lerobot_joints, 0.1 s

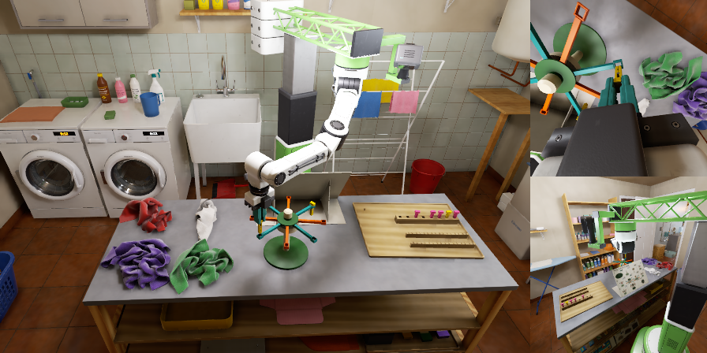R joints 39 79 76 37 -72 -90 -89, 648 -585 271, 0 0 -100, 23 -97 0, 11. Torso joints 586. Base. Camera 1481 -978 1074, -74 37 -56, 44 90 0
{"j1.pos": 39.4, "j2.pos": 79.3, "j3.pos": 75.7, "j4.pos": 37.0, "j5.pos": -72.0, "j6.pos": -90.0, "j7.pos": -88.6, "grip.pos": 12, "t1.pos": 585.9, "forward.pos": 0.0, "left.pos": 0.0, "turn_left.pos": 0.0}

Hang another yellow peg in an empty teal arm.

{"j1.pos": 39.5, "j2.pos": 79.2, "j3.pos": 75.7, "j4.pos": 36.7, "j5.pos": -71.9, "j6.pos": -89.8, "j7.pos": -89.0, "grip.pos": 0, "t1.pos": 585.9, "forward.pos": 0.0, "left.pos": 0.0, "turn_left.pos": 0.0}
